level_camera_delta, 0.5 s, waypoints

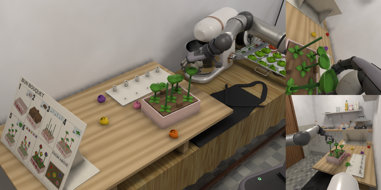R 226 826 1301, -10 98 18, -98 -12 14, 44, tips 13 6 104, 20 62 105, 6 63 106, -8 36 49. Base. Camera 1167, 1 59 80, 100 -2 0

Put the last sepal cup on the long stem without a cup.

R500470500500500500532t500488500i500520500m500519499r500498505 B500500500
